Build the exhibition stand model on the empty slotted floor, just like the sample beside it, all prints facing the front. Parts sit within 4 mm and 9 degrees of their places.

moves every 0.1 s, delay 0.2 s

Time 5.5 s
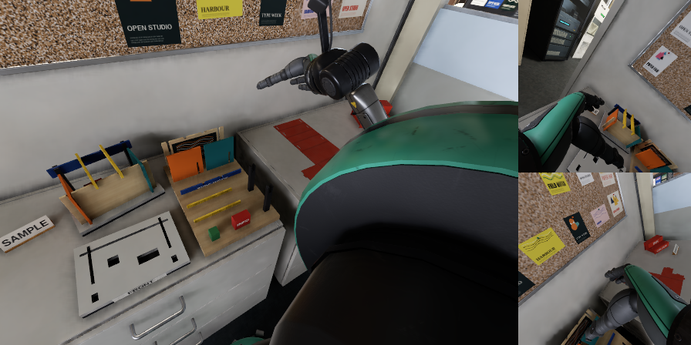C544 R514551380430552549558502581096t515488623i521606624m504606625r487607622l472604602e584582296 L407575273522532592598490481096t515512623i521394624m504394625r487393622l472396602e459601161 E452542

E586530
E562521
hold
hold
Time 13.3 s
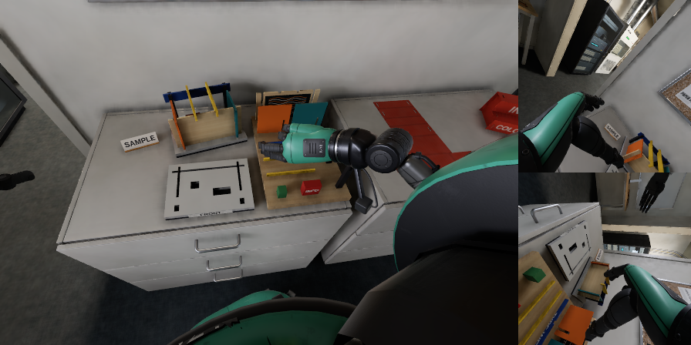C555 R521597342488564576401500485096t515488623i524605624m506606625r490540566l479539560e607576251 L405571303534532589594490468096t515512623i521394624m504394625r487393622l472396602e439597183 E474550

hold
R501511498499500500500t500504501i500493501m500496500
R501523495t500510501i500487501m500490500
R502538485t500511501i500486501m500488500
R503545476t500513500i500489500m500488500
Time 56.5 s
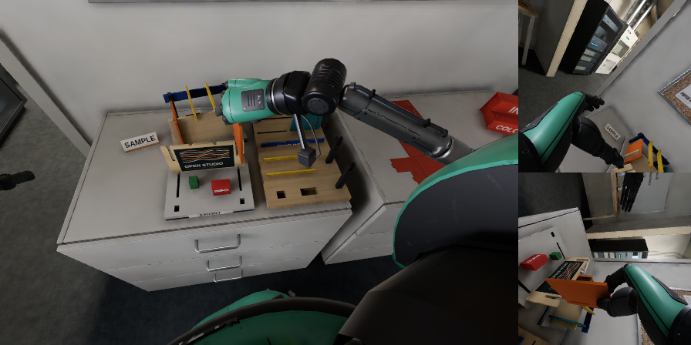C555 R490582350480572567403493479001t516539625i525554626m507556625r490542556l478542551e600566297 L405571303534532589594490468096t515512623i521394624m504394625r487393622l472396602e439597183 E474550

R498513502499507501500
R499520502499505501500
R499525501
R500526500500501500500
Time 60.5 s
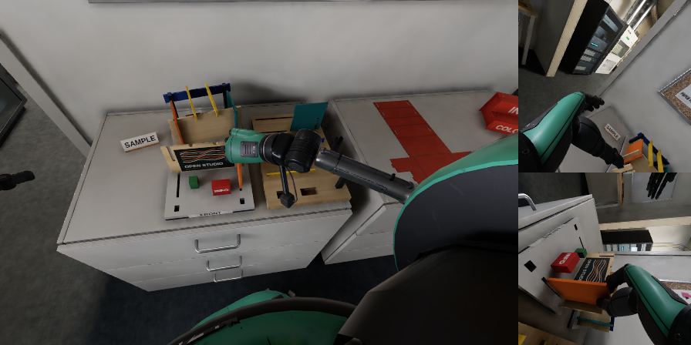C555 R490612350486570570401492488001t516539625i525554626m507556625r490542556l478542551e597578286 L405571303534532589594490468096t515512623i521394624m504394625r487393622l472396602e439597183 E474550

R500502499
R500504499502501499500
R500504499
R499504500
R497503500500505500500
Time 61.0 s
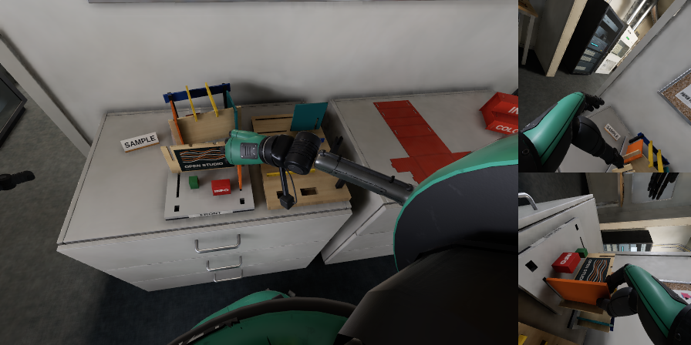C555 R490613350486569571401493488001t516539625i525554626m507556625r490542556l478542551e596580284 L405571303534532589594490468096t515512623i521394624m504394625r487393622l472396602e439597183 E474550

R497502500
R501501499500498500500
R506501500500489500500
hold
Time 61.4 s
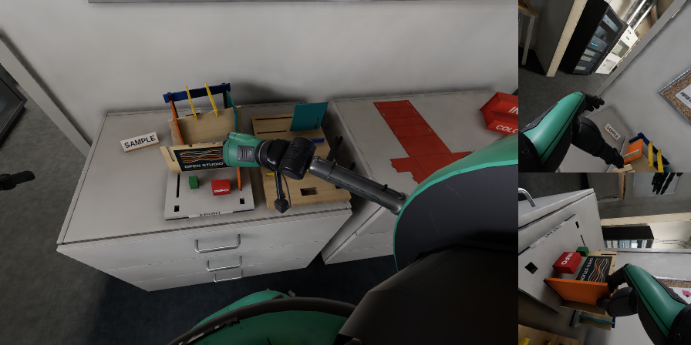C555 R490614350490569572401493493001t516539625i525554626m507556625r490542556l478542551e595582283 L405571303534532589594490468096t515512623i521394624m504394625r487393622l472396602e439597183 E474550

R501502500500500500500
R498502498499505500500
R498502498
R499501500498502500500
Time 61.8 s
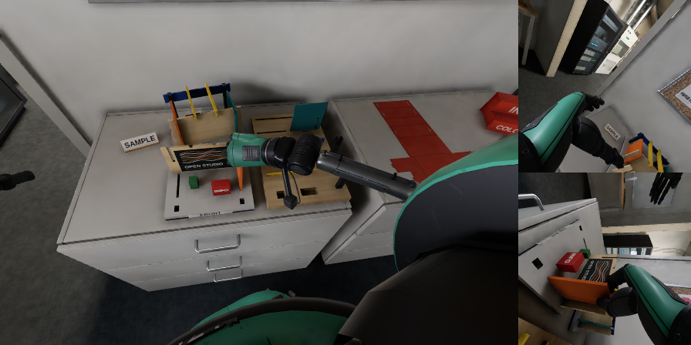C555 R490615350485569571401493486001t516539625i525554626m507556625r490542556l478542551e597579285 L405571303534532588594490468096t515512623i521394624m504394625r487393622l472396602e439597183 E474550

R500502503497501499500
R500502504497500499500
R499502504498500500500
R500503503498500500500
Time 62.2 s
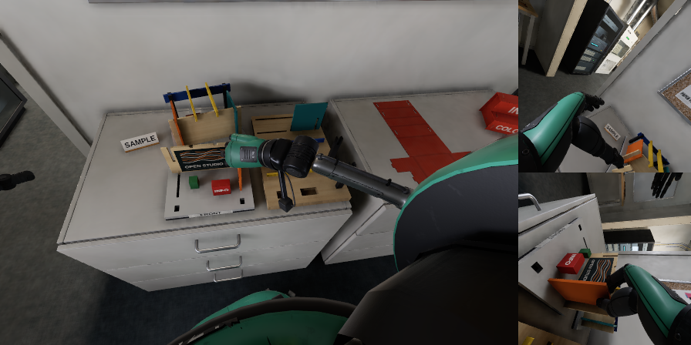C555 R490616351487571569401493489001t516539625i525554626m507556625r490542556l478542551e596579286 L405571303534532589594490468096t515512623i521394624m504394625r487393622l472396602e439597183 E474550

R500503501
R500503501
R500502500
hold
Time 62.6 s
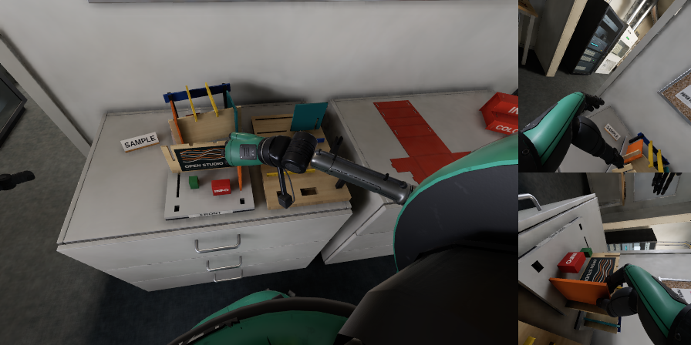C555 R490617351487573567401493489001t516539625i525554626m507556625r490542556l478542551e596579287 L405571303534532589594490468096t515512623i521394624m504394625r487393622l472396602e439597183 E474550

hold
Rt503515495
Rt501507498i498495499m500497499
R500501500t500499500i500501500m500501500
hold
Rt500499500i500502500m500502500
Rt500498500i500502500m500502500
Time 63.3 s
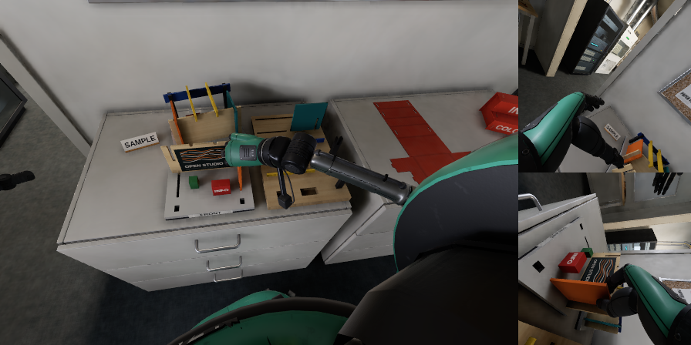C555 R490618351487573568401493489004t516537625i525555626m507557625r490542556l478542551e596579287 L405571303534532589594490468096t515512623i521394624m504394625r487393622l472396602e439597183 E474550

Rt501497500i500504500m500503500
Rt500492499i500509499m500509500r500498503l500499501
Rt500488499i500513499m500513500r500498506l501498505
Rt499487499i499513499m500513500r500498506l500499504
Rt499491500i499509500m500507500r500500503l500499503
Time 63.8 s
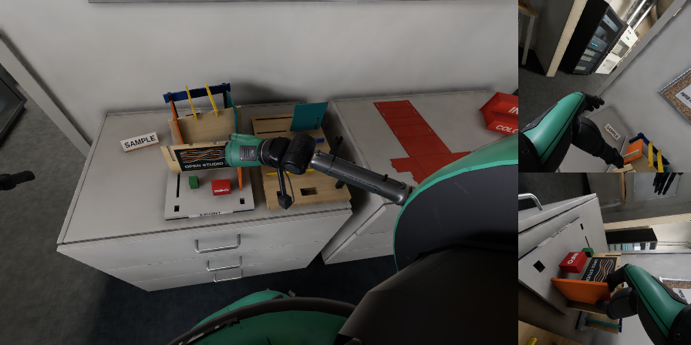C555 R490618351487573567401493489016t516532625i524561625m507563625r490541558l478541551e595579286 L405571303534532589594490468096t515512623i521394624m504394625r487393622l472396602e439597183 E474550

Rr500500502l500500502
Rt500499500r500500502
Rl501500502
Rr500500502
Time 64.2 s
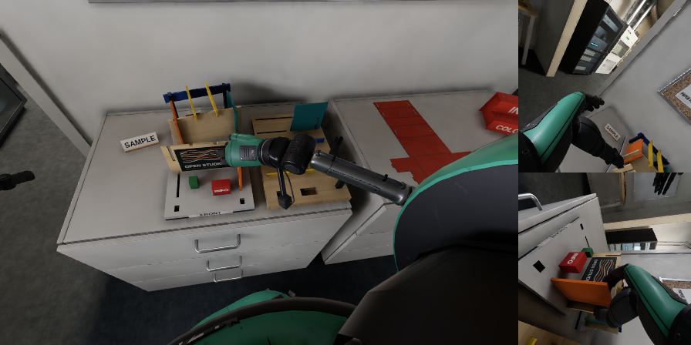C555 R490618351487573567401493489037t515521624i523573625m507573625r490540563l478540556e595579287 L405571303534532589594490468096t515512623i521394624m504394625r487393622l472396602e439597183 E474550

Rr500500502l500500502
Rr500500502l500500502
R500499499t500501500m499499500
R500497499t500506499i500498500m499497499r500500499l501500500
R500492497t500501500i501500500m500499500r500500501l500500501
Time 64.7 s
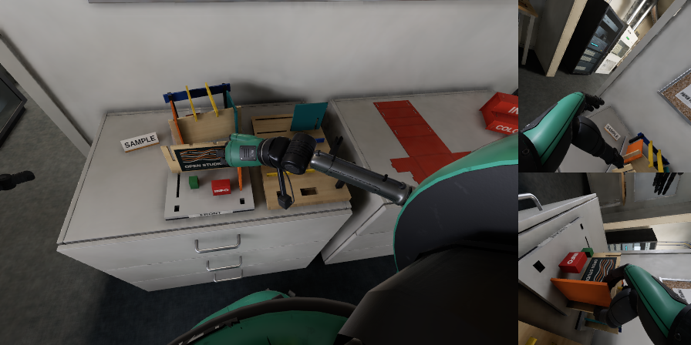C555 R490618351487573567401493489036t515521624i523573625m507573625r490540566l478540559e596579286 L405571303534532589594490468096t515512623i521394624m504394625r487393622l472396602e439597183 E474550

R500487495t500506499i500497499m500497499r500500499l500500499
R501480492500502500500t500499500i500499500m500500501r500500501l500500501
R501472490501505500500t500503500i500498500m500499500r500500499l501500500
R505469496501510499500t501507499i499496500m500497499r500501498l501500498
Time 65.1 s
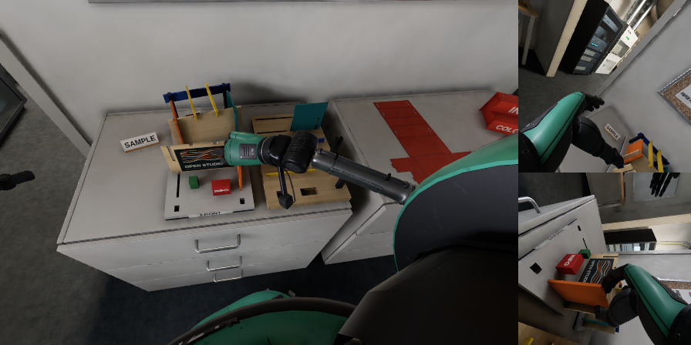C555 R490613349488573568401493489029t515526624i524570625m506570625r490540566l478540559e596578286 L405571303534532589594490468096t515512623i521394624m504394625r487393622l472396602e439597183 E474550

R513472509501515499500t500498500i500500501m500501500r500500501l500499500
R519480521501518499500t500496501m500501501r500500501
R522489527501519499500m500502501l500500502
R522495529501520498500i500501500
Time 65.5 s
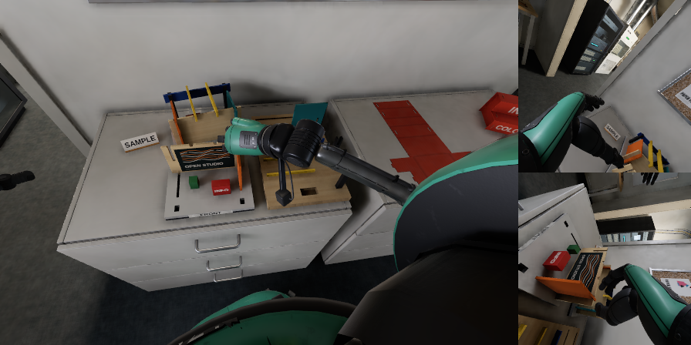C555 R494603351498572570400494504027t515527623i523569625m506569625r490540565l479539558e595580285 L405571303534532589594490468096t515512623i521394624m504394625r487393622l472396602e439597183 E474550

R521498529502520498500t500499500e482515497
R520499528502520498500e480515498
R519499528502519499500
R519500528501520499500
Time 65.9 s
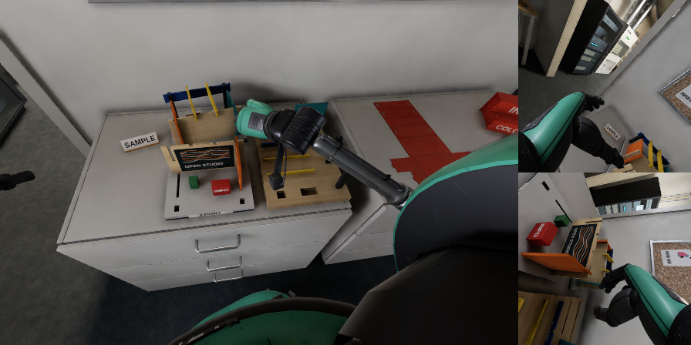C555 R504601363521570568406495534032t515523624i524571626m506570625r490540566l479539560e588586283 L405571303534532589594490468096t515512623i521394624m504394625r487393622l472396602e439597183 E474550

R519501528501520499500
R519501527502520498500
R519501527502519498500
R519501527502519498500
